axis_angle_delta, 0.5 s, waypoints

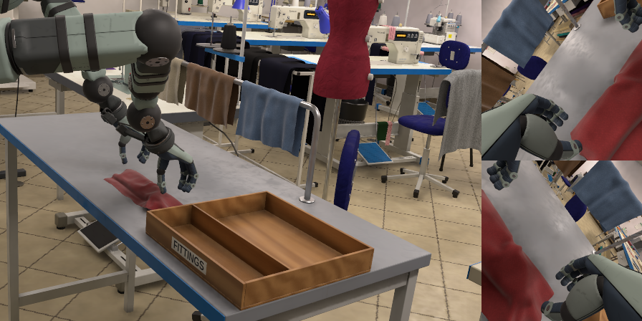R 523 -131 869, -2 0 -100, 100 8 -2, 37, tips 12 15 104, 18 64 105, 3 65 105, -11 64 102. L 532 72 871, -3 -1 -100, -99 10 3, 34, tips 12 -16 105, 18 -63 105, 3 -63 105, -10 -63 102. Base. Camera -175 -1245 1354, 59 75 -30, 80 -60 9

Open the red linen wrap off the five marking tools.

right position: 0.2 0.0 -0.4; rotation: -0.17 0.98 0.05 0.1; gripper: 3.7; thumb: 0.0 0.0 0.0; index: 0.0 0.0 0.0; middle: 0.0 0.0 0.0; ring: 0.0 0.0 0.0
left position: 0.1 0.1 -0.4; rotation: 0.31 0.56 0.77 0.9; gripper: 3.8; thumb: 0.0 0.2 0.0; index: 0.0 -0.2 0.0; middle: 0.0 -0.2 0.0; ring: 0.0 -0.2 0.0
base: 0.0 0.0 0.0
